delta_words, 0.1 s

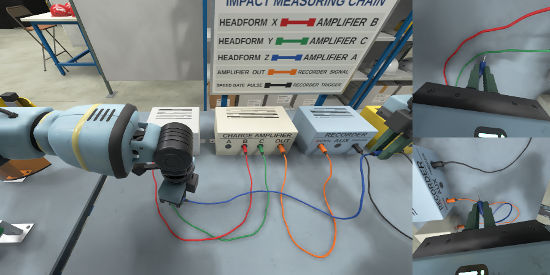R 418 299 266, 0 100 1, 11 1 -99, 11. L -70 437 220, -5 100 2, 26 0 97, 11. Base. Head 0 44. Camera 469, 0 69 73, 100 0 0

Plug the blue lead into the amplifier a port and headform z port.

R left 3 down 44 near 1 ccw 1 tipleft 1 close 11 L right 2 up 16 near 1 tipnear 1 cw 1 tipright 1 close 11 B500500500
